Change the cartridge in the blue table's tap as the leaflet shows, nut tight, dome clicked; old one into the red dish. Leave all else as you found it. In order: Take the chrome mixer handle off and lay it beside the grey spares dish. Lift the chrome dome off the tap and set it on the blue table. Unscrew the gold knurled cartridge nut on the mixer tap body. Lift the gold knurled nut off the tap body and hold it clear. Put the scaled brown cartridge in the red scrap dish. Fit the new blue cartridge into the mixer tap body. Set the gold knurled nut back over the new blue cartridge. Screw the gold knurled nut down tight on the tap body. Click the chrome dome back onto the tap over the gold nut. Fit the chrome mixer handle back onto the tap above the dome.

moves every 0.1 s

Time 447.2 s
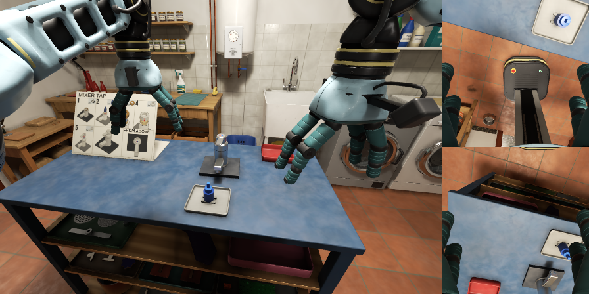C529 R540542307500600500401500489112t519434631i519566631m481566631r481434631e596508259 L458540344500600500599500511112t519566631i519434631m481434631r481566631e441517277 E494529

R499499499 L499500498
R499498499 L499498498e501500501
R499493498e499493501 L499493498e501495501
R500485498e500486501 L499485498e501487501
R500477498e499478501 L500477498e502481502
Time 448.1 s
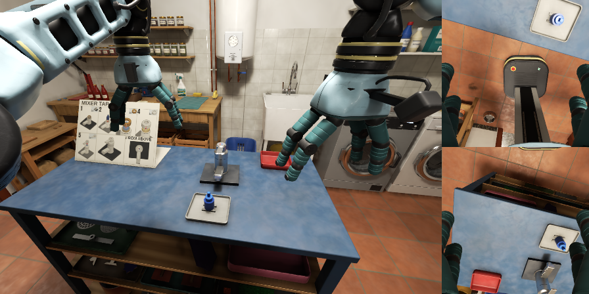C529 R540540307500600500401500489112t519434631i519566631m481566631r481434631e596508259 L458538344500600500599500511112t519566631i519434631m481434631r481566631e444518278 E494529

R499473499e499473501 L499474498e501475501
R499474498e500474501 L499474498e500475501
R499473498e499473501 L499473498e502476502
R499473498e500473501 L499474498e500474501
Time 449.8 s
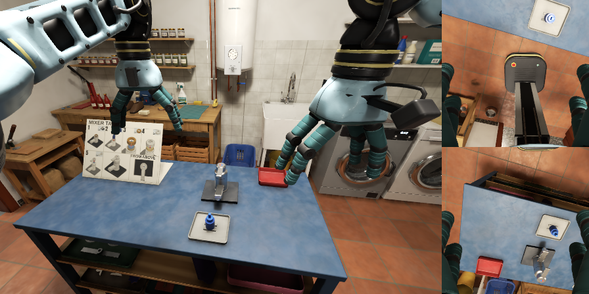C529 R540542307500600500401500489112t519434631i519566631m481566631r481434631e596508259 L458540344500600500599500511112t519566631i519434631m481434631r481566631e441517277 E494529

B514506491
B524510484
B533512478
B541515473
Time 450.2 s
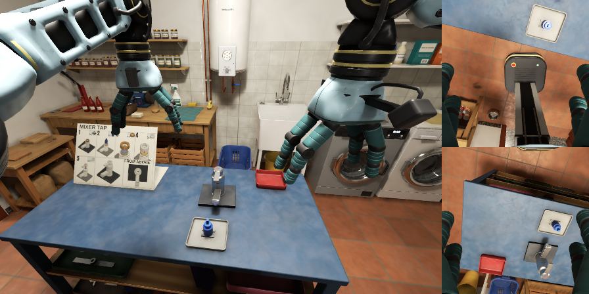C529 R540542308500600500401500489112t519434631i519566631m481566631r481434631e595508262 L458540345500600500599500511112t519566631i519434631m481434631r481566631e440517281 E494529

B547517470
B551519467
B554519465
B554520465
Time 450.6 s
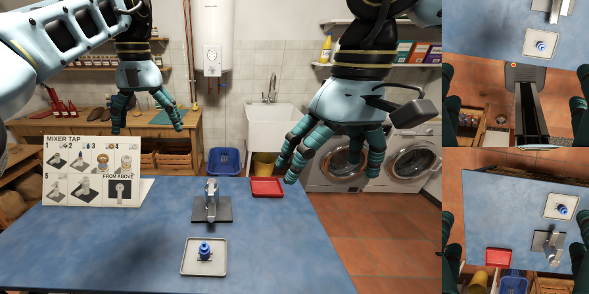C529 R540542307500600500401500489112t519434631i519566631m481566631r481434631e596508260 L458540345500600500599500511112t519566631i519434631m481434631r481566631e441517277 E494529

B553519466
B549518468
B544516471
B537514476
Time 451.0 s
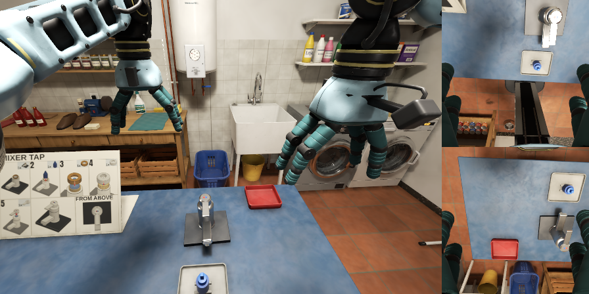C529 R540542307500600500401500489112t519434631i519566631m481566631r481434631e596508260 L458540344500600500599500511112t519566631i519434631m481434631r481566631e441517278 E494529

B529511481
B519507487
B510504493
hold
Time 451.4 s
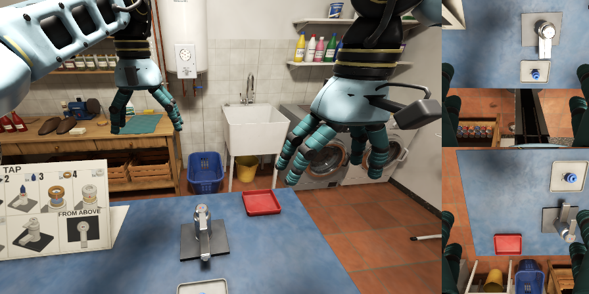C529 R540542306500600500401500489112t519434631i519566631m481566631r481434631e597508258 L458540344500600500599500511112t519566631i519434631m481434631r481566631e441516275 E494529

hold
hold
hold
hold
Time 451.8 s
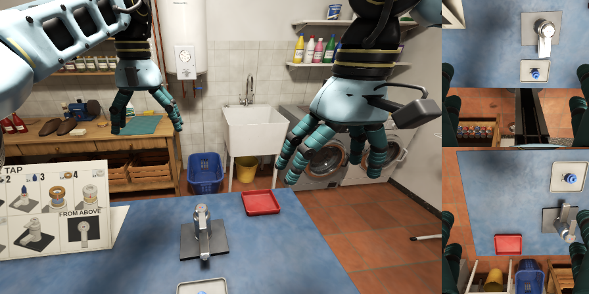C529 R540542307500600500401500489112t519434631i519566631m481566631r481434631e596508260 L458540344500600500599500511112t519566631i519434631m481434631r481566631e441517277 E494529

hold
hold
hold
hold
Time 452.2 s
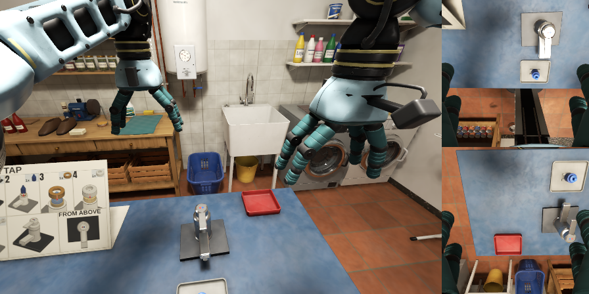C529 R540542307500600500401500489112t519434631i519566631m481566631r481434631e596508259 L458540344500600500599500511112t519566631i519434631m481434631r481566631e441517277 E494529

hold
hold
hold
E509512
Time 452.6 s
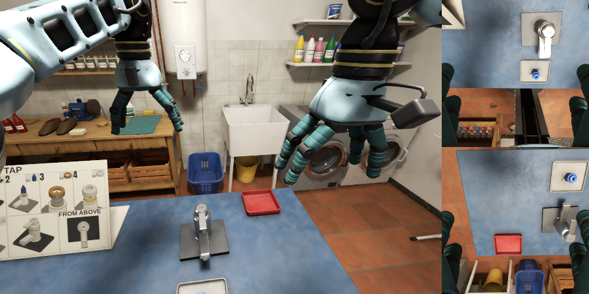C529 R540542307500600500401500489112t519434631i519566631m481566631r481434631e596508259 L458540344500600500599500511112t519566631i519434631m481434631r481566631e441517277 E494529

E527538
E547566
E558581
E553574
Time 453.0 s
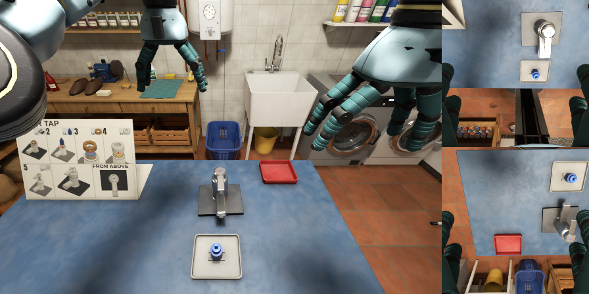C541 R552537301500600500400500504112t519434631i519566631m481566631r481434631e600503246 L477535351500600500600500496112t519566631i519434631m481434631r481566631e449512286 E502541

hold
hold
hold
hold
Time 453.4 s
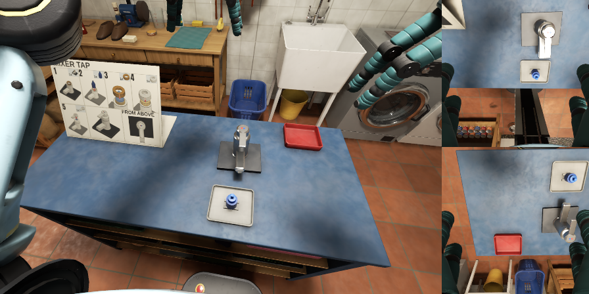C551 R560534297500600500401500516112t519434631i519566631m481566631r481434631e602500236 L491531355500600500599500484112t519566631i519434631m481434631r481566631e457508294 E509551

hold
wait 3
R502499499
R508499500501499501500
R517499500502498503500e507504491
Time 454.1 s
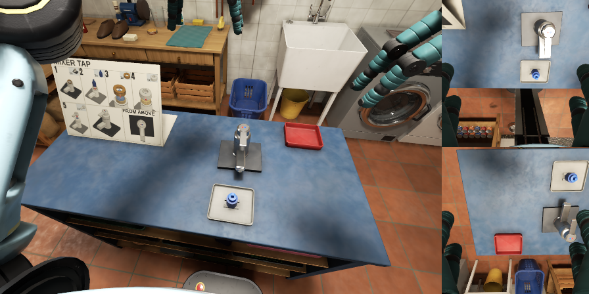C551 R562533297499600501401499515112t519434631i519566631m481566631r481434631e602500235 L491531355500600500599500484112t519566631i519434631m481434631r481566631e457508294 E509551

R527500501503497504500e510506485
R537501500504495506500e513509480
R546503499505493507500e516514477
R553506497506491509500e519519474
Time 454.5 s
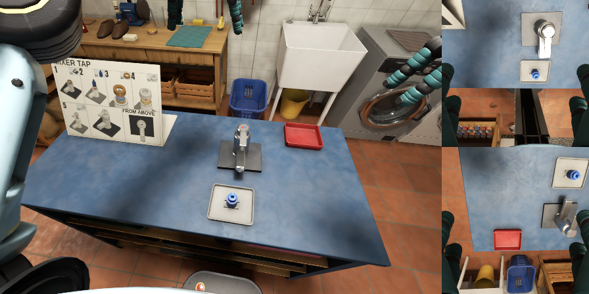C551 R575534297491599505401491509112t519434631i519566631m481566631r481434631e607503229 L491531355500600500599500484112t519566631i519434631m481434631r481566631e457508294 E509551

R559512496507489511500e522524472
R561520494508486512500e523530471
R561530492510482514500e524537472
R557540492512478515500e524544475
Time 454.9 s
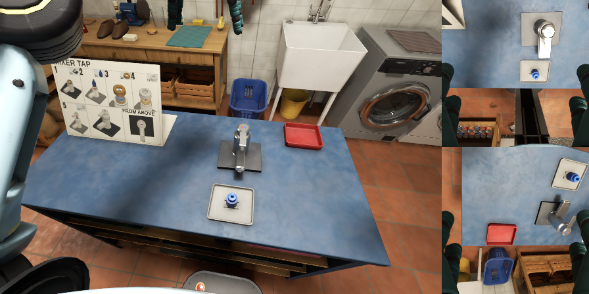C551 R595541296474596512404475490112t519434631i519566631m481566631r481434631e615513219 L491531355500600500599500484112t519566631i519434631m481434631r481566631e457508294 E509551

R549551493514474516500e524550481
R536562497516470516500e522554488
R521571502518466515500e519557497
R502577509520461515500e516559508
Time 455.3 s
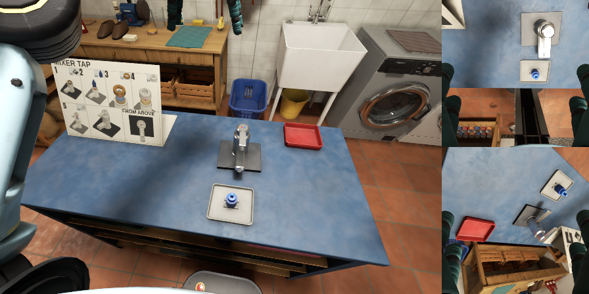C551 R606562296450585516421463452112t519434631i519566631m481566631r481434631e622532214 L491531355500600500599500484112t519566631i519434631m481434631r481566631e456508294 E509551

R484579514522457514500e514559519
R466578520524453513500e509560528
R454571528528451510500e504556541 Le500500500
R447561537532449505500e499547553
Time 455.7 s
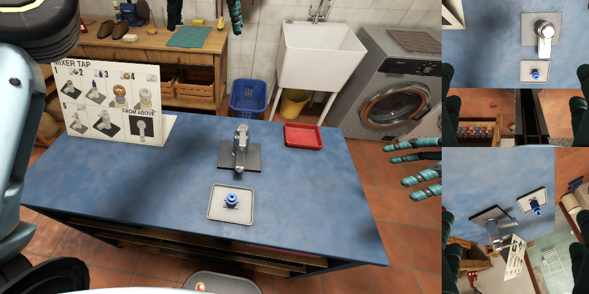C551 R596588303431573506465474410112t519434631i519566631m481566631r481434631e626552222 L491531355500600500599500484112t519566631i519434631m481434631r481566631e456508294 E509551

R442549545535447500500e492535565
R439538548536445494500e486520572
R442527548535445489500e481504573
R448518545534446484500e478489567
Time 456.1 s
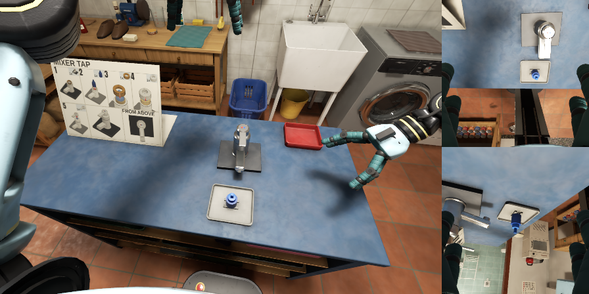C551 R577601319436577492528513405112t519434631i519566631m481566631r481434631e622561244 L491531355500600500599500484112t519566631i519434631m481434631r481566631e456508294 E509551

R458510542531448481500e474477564
R469503538528450478500e473468555
R481497536525454476500e471464546
R490491533522458475500e472462537
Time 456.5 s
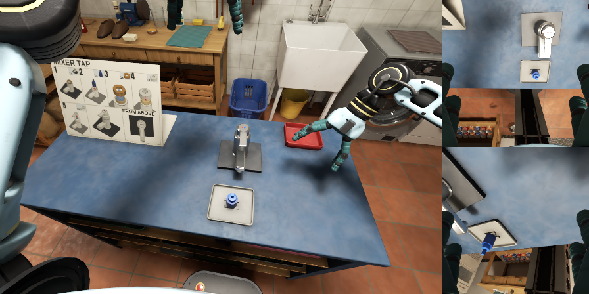C551 R568603330459591488574525438112t519434631i519566631m481566631r481434631e614552263 L491531354500600500599500484112t519566631i519434631m481434631r481566631e457508293 E509551

R498487530519463476500e473462530
R503484527515469477500e475465523
R506483522512475480500e478470518
R506484518509481483500e482476512
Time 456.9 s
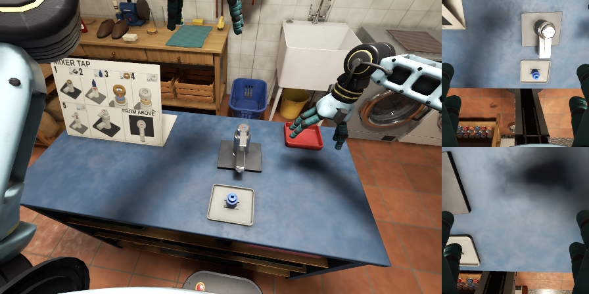C551 R569599341491599496597508479112t519434631i519566631m481566631r481434631e605541272 L491531354500600500599500484112t519566631i519434631m481434631r481566631e457508293 E509551

R505487512506487488500e486483509
R503492507504492492500
hold
R500498500
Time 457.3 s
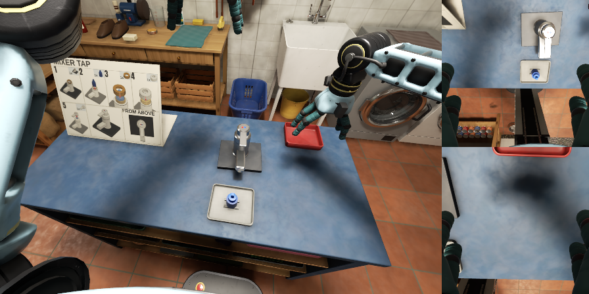C551 R571597344500600500599500489112t519434631i519566631m481566631r481434631e602536274 L491531354500600500599500484112t519566631i519434631m481434631r481566631e457508294 E509551

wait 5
R499499498
hold
R498499498
hold
hold
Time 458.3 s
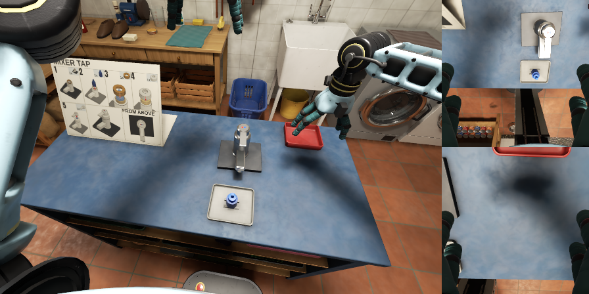C551 R570596343500600500599500488112t519434631i519566631m481566631r481434631e602536274 L491531354500600500599500484112t519566631i519434631m481434631r481566631e457508294 E509551

hold
L502508498t500497500i500504500m500504500r500496500
L507517498t500488500i500512500m500512500r500488500
L515533498500499500500t500488500i500512500m500512500r500488500
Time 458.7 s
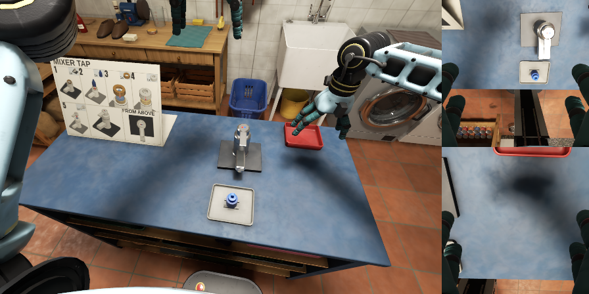C551 R570596343500600500599500488112t519434631i519566631m481566631r481434631e602536274 L493534355500600500599500484101t519558631i519441632m481441632r481559631e456508294 E509551

L522546498t500489500i500511500m500511500r500489500e491505507
L527556498t500489500i500511500m500511500r500489500
R500499499 L530561498500499499500t500489500i500511500m500511500r500489500e497517514
L530562498500498499500t500489500i500511500m500511500r500489500
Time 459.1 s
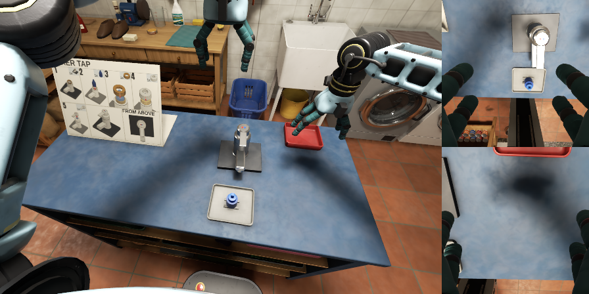C551 R571596343500600500599500488112t519434631i519566631m481566631r481434631e602536274 L502553354499600499599501486074t519544631i519454631m481454631r481546631e453510296 E509551

L531562498t500489500i500511500m500511500r500489500
L531562498501498499500t500489500i500511500m500511500r500489500
L530562498t500489500i500511500m500511500r500489500
L526563498t500495500i500505500m500505500r500495500e515532514
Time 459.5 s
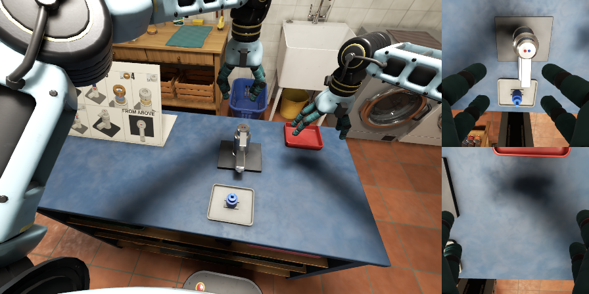C551 R571596343500600500599500488112t519434631i519566631m481566631r481434631e602536273 L513574354500600500599500488049t519531631i519466632m481466632r481534632e457517300 E509551

Rt500506500i500494500m500494500r500506500 L520562499501499499500t500496500i500505500m500505500r500495500
Rt500512500i500488500m500488500r500512500 L513552499t500497499i500505499m500505499r500495499
Rt500512500i500488500r500512500 L506538499t500490498i500514497m500514497r500486497
Rt500511500i500489500m500489500r500511500 L501521499t500497499i500505499m500505499r500495499
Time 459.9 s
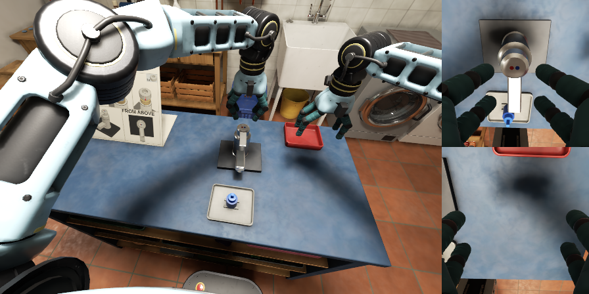C551 R571596343500600500599500488092t519446631i519555632m481555631r481445632e602536273 L518591354500600500599500488033t519524630i519475630m481475630r481525630e460526303 E509551

Rt500511500i500489500m500489500r500511500 Lt500502500i500499500m500499500r500501500
R499499498t500511500i500489500m500489500r500511500 L499502498500500500500t500505501i500495501m500495501r500505501
R499499498t500511500i500489500m500489500r500511500
Rt500504500i500490500m500490500r500510500
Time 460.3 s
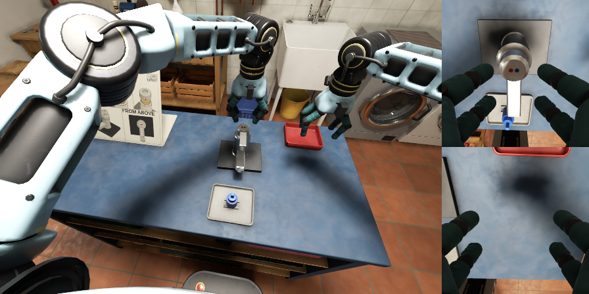C551 R571596343500600500599500488067t519460631i519542632m481543632r481458632e602536273 L518592354500600500599500488041t519528631i519472631m481472631r481528631e460527304 E509551

Rt500504500i500496500m500496500r500504500
Rt500503500i500496500m500496500r500504500
Rt500505499i500494499m500494499r500506499
Rt500501500i500499500m500499500r500501500 L498500499
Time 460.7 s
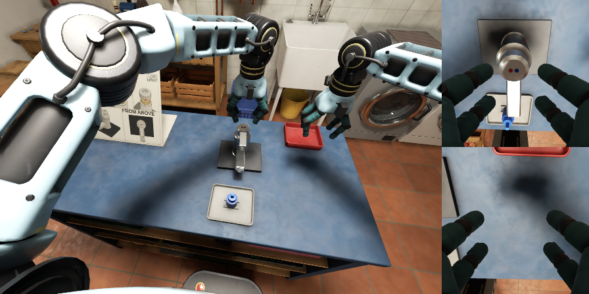C551 R571596343500600500599500488057t519464631i519536631m481537631r481464631e603536273 L518592354500600500599500488041t519529631i519471631m481471631r481529631e460527304 E509551

Ri500499500m500499500r500501500 L498504499
Rt500499500i500501500m500501500r500499500 L498512499
L498522498
L497530498
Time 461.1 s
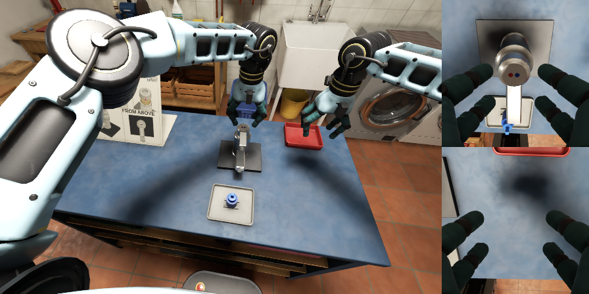C551 R571596343500600500599500488058t519463631i519537631m481537631r481463631e602536273 L518597354500600500599500488041t519529631i519471631m481471631r481529631e460528304 E509551

L497531499
L497528499t500498500i500502500m500502500r500498500
L498519499t500488500i500512500m500512500r500488500e499514504
L498511498e498511504
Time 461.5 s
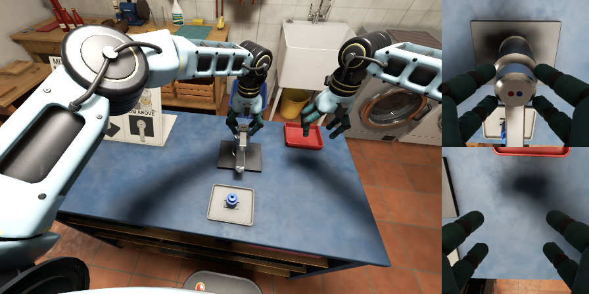C551 R571596343500600500599500488058t519463631i519537631m481537631r481463631e603536273 L517606354500600500599500488029t519522631i519477631m481477631r481523631e460533306 E509551

Lt500489500i500511500m500511500r500489500
L498502498t500495498i500507498m500508498r500492498
Lt500484492i500524488m500525488r500475488
Lt500474485i500538475m500539475r500461475
